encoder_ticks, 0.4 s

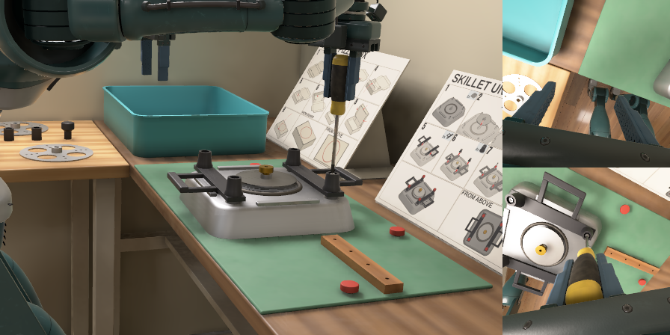R joints 94 32 -81 78 -89 101 -162, 542 -177 1043, 0 0 -100, 47 -88 0, 29. L joints 90 67 -81 116 -87 97 -132, 401 296 1011, 1 -1 -100, 0 -100 1, 80. Torso joints 399. Base. Camera -233 -1226 1241, 49 84 -25, 87 -49 6
3112,2409,1122,2930,1034,3196,203,29,3070,2816,1122,3367,1064,3150,552,80,399,0,0,2048

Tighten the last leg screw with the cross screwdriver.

3104,2411,1120,2934,1027,3188,408,0,3070,2814,1122,3365,1063,3150,551,80,399,0,0,2048
